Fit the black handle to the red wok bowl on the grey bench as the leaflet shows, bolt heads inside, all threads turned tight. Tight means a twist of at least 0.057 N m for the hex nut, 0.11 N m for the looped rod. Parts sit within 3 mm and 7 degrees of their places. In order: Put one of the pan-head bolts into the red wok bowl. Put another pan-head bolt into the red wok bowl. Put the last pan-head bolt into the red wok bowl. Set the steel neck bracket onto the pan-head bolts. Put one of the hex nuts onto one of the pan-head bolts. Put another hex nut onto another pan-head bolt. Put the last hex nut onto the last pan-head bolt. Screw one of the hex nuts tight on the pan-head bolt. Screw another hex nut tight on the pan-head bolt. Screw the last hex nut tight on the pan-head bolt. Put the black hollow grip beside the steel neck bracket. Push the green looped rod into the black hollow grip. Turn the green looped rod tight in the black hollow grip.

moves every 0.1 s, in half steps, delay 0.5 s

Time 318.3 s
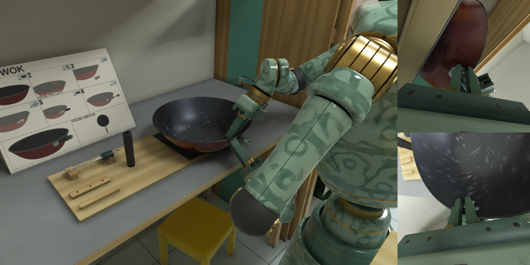C530 R527612437449585487551542575009e589592502 L528614434444445562503424434007e529600351

L501500498495494506510
L500502500516518482505
L499502502534536461500
L501500503543544453500
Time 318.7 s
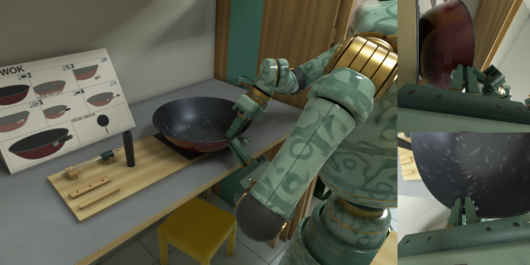C530 R527612437449585486551542575009e589592502 L528614434444444561533417455007e532600349

L501502503542542454500
L501502503527526471500
L500500500506506492488
L501498498484482518500e502500496
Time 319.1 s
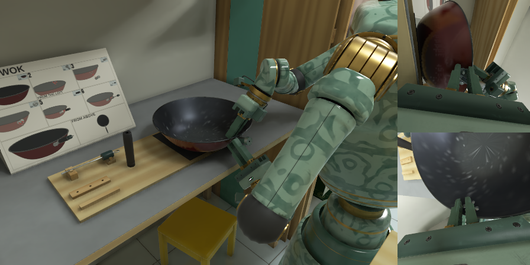C530 R527612437449585486551542575009e589592502 L528614434445444562537417458012e533601348

L501496498463464540500
L502496496457456547500
L502496496458458546500
L501498498473474529500
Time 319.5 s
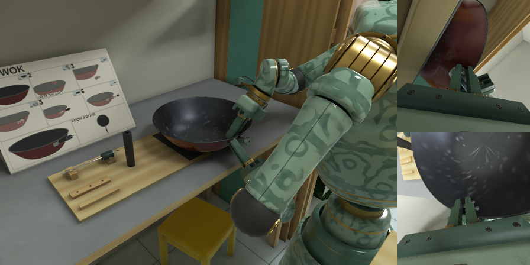C530 R527612437449585486551542575009e589592502 L528614435444444562502425434008e530600351

L501500498494494508510
L500502500516516482504
L501502503534534461500
L501500503543544453500e479494523
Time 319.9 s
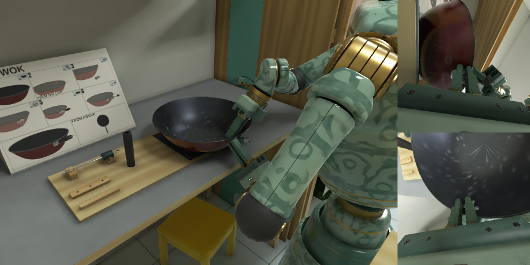C530 R527612437449585486551542575009e589593502 L528613434444444562538417460008e532600349

L501502503542542454500
L499502502527526471500
L500500500506506492488
L501498498484482518500
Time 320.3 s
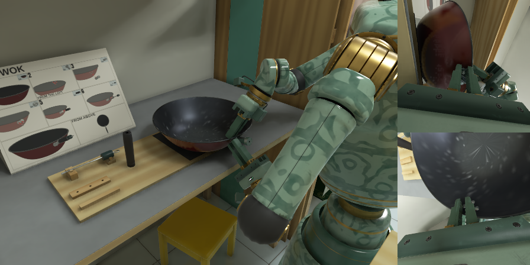C530 R527612437449585486551542575009e589593502 L528614434444445562537417459012e533601348

L501496498465464540500
L501496498456456549500
L501496498458458546500
L501498498474474527500
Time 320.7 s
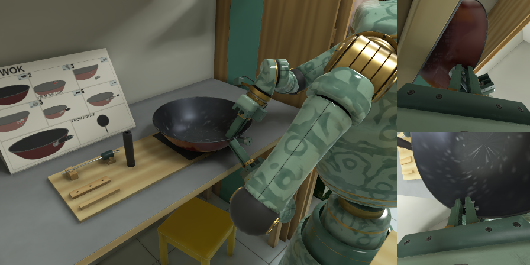C530 R527612437449585486551542575009e589592502 L528614434444444562503425434008e529600352

L501498498495494506510
L500500500516518482505e485496510
L501502503534536461500
L501502503543542453500
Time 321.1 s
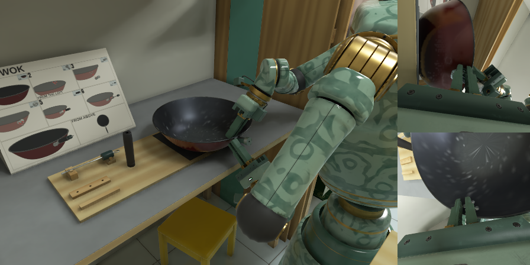C530 R527612437449585486551542575009e589592502 L528613434444444562539417460007e532600349

L501502503542540454500
L501502503527526471500
L500500500506508492488
L501498498482484518500
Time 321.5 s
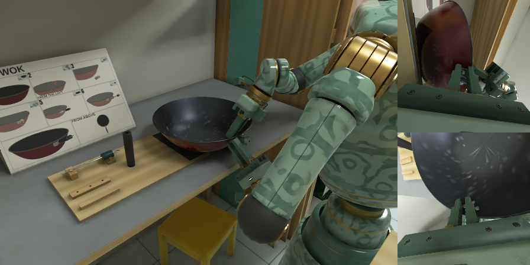C530 R527612437449585486551542575009e589592502 L528614434445444562537417458012e533600348

L501496498463464540500
L502496496456456549500e515504485
L502496496460458547500
L501498498474474527500
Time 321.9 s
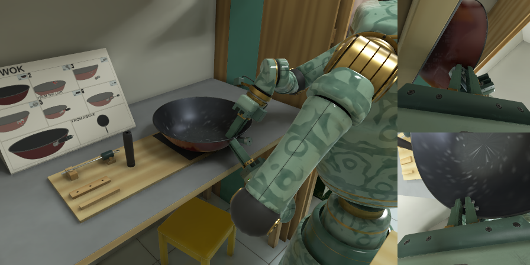C530 R527612437449585486551542575009e589592502 L528614434444444561502425434008e530600352

L501500498495494506510
L500500500516518482504
L501502503536536462500
L501502503543542453500
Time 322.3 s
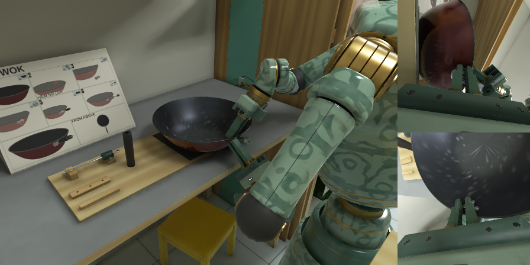C530 R527612437449585486551542575009e589592502 L528613434444444562539417460008e532600349

L501502503542542454500
L499500502527526471500
L500500500506506492488
L501498498484482518500
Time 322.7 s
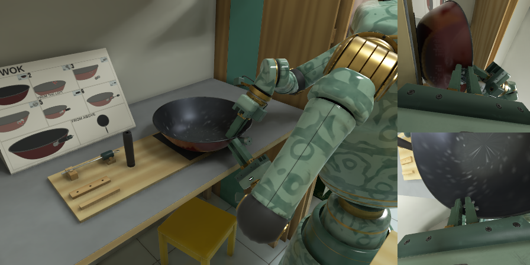C530 R527612437449585486551542575009e589592502 L528614434445445562537417458012e532600348

L501496498464466538500e510502489
L501496498457458547500
L502496496458458546500
L501498498473472529500
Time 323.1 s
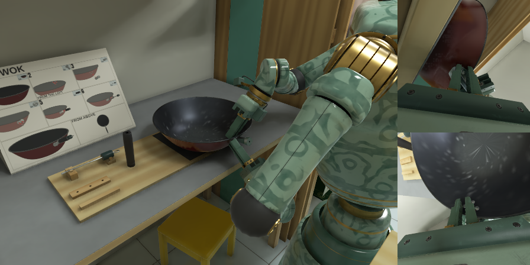C530 R527612437449585486551542575009e589592502 L528614434444444562503425434008e530600351

L501500498490490511510
L501500498499500502505
hold
hold
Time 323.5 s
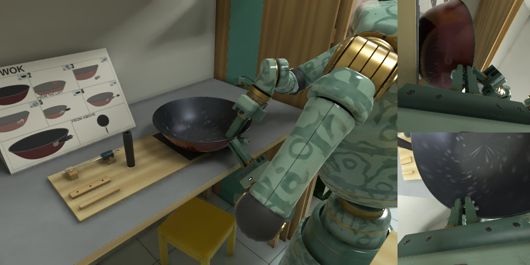C530 R527612437449585486551542575009e589592502 L528613434444444562538417459007e532600349

L502500501500500500500
hold
hold
hold
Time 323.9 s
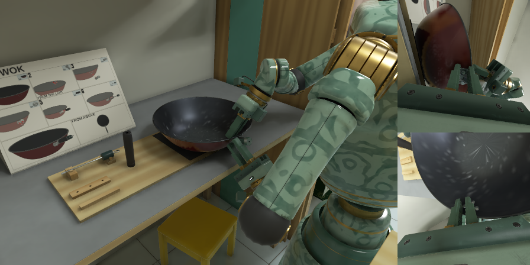C530 R527612437449585486551542575009e589592502 L528613434444444562548418470012e533601347

hold
L500500500517518480500
L499500502537538460500
L498502504544544451500e477494522
L501502503540542453500
L501500503527526471500
L500500500505506494488
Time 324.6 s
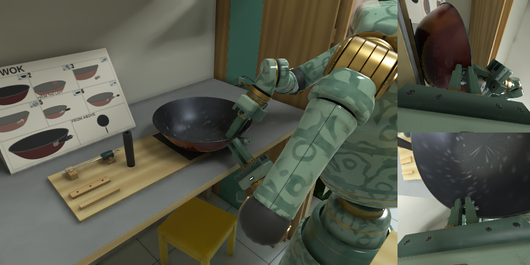C530 R527612437449585486551542575009e589592502 L529613434444444562548418470012e533601347

L501498498483482520500
L501496498466464539500
L502496496457456547500
L502496496458460546500
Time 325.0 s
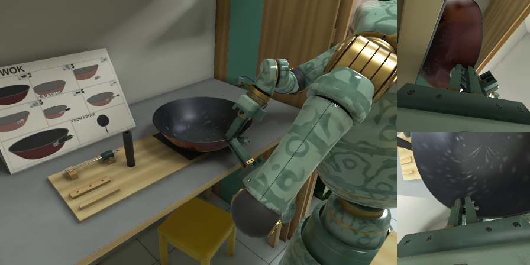C530 R527612437449585486551542575009e589592502 L528614434445445562508422438012e529600351

L501498498473474529500
L501500498494494508504
L500502500516518482500e487496511
L499502502537536460500
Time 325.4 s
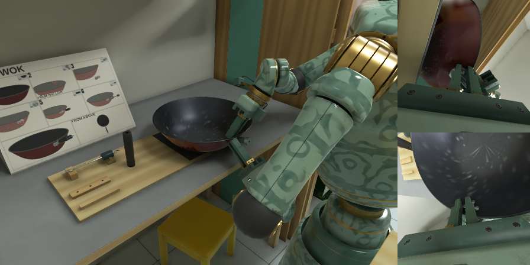C530 R527612437449585486551542575009e589592502 L528614434444444562522419446009e531600350

L500502504544542451500
L501502503540540453500
L500500500526526473500
L500498500507506495488
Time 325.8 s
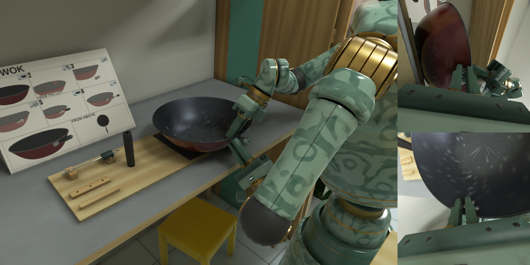C530 R527612437449585486551542575009e589592502 L529613434445445562547418469012e533601347

L501498498484482518500
L501498498464464538500e509502487
L502496496457458547500
L502496496460458547500
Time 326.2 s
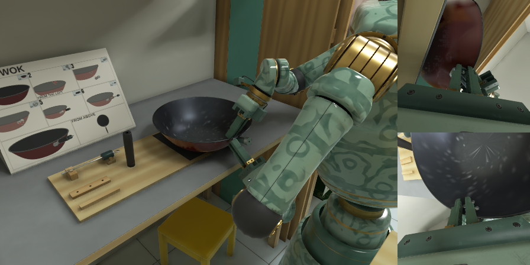C530 R527612437449585486551542575009e589592502 L528614434444445562508422438012e530600351

L501498498473474529500
L500500500495494506510
L500502500516516482505
L502502501534534461500
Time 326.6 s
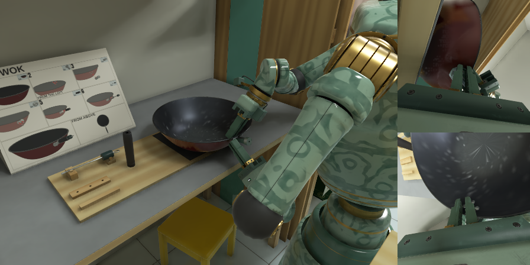C530 R527612437449585486551542575009e589592502 L528614434444445562521419446007e531600350

L501500503543544453500
L501500503542542454500
L501500503527526471500e484496517
L500500500505506494488
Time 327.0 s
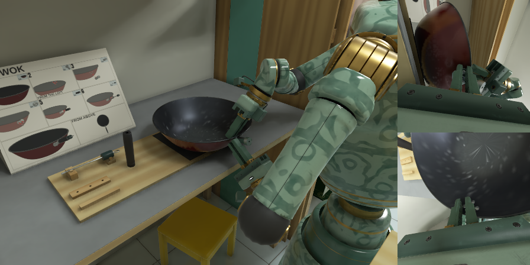C530 R527612437449585486551542575009e589592502 L528613434445445562547418468017e533600348

L500498500484482518500
L499498497464464538500
L500496496457458547500
L500496496460458547500
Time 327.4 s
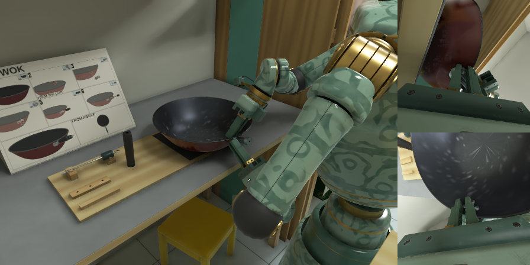C530 R527612437449585486551542575009e588592502 L528614434445444562513421441012e530600351

L501498498473472529500
L500500500494492508510
L500502500516516482504
L502502501534536461500
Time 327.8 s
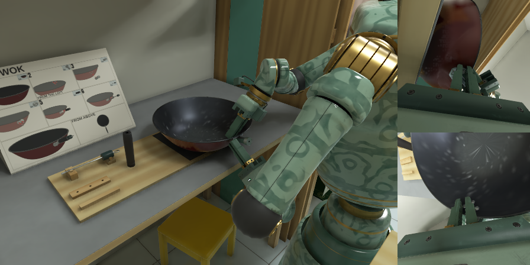C530 R527612437449585486551542575009e589592502 L528614434444445562521419446008e531600350

L501500503543544453500e477492522
L500502504542542454500
L499500502527526471500
L500500500506506492488
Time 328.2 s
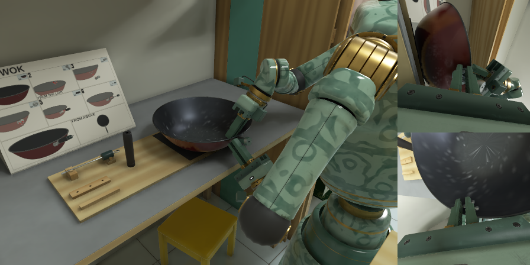C530 R527612437449585486551542575009e589592502 L528613434445444562547418468018e533601347

L501498498484482518500
L501498498463464540500
L502496496457456547500
L502496496458458546500
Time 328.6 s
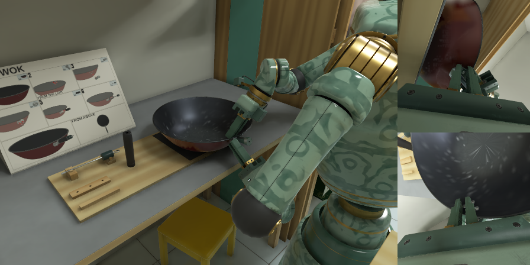C530 R527612437449585486551542575009e589592502 L528614434445444562508422437012e530600351

L501498498473474529500
L501500498494494508510
L500502500516516482505e487498511
L499502502535534460500
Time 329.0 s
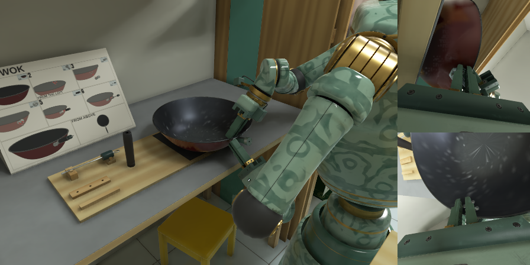C530 R527612437449585486551542575009e589592502 L528614434445444562521419446007e531600350

L501502503543544453500
L501502503542542454500
L501500503527526471500
L500500500506506492488
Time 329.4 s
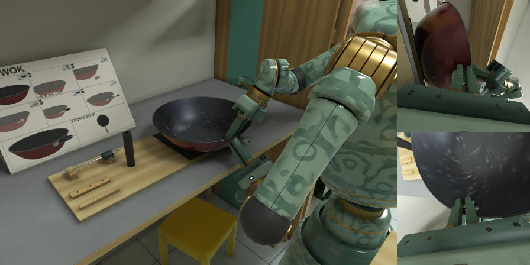C530 R527612437449585486551542575009e589592502 L528613434445444562547418468007e534600347

L501498498483482520500
L501498498465464540500
L501496498457456547500
L502496496458458546500e513502484
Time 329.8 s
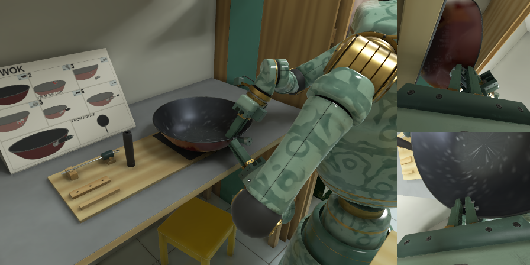C530 R527612437449585486551542575009e589592502 L528614434445444562508422437012e530600351

L501498498473474529500
L501500498495494506510
L500502500517516480504
L499500502534536461500
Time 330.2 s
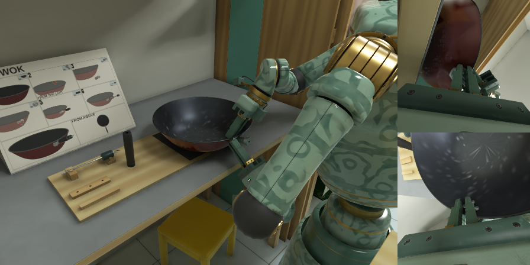C530 R527612437449585486551542575009e589592502 L528614434445444562521419446008e531600350

L501500503543544453500
L501502503542542454500
L501502503527526471500
L500500500505506494488
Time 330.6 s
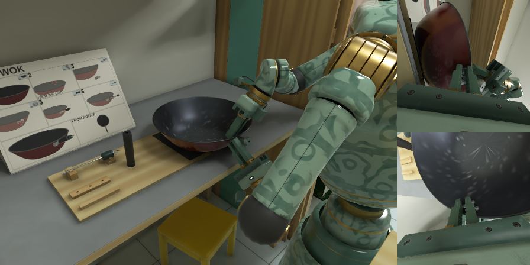C530 R527612437449585486551542575009e589592502 L528614434445445562547418468018e533600348

L501498498484482518500
L502496496466464539500e511502488
L502496496457456547500
L502498496458458546500
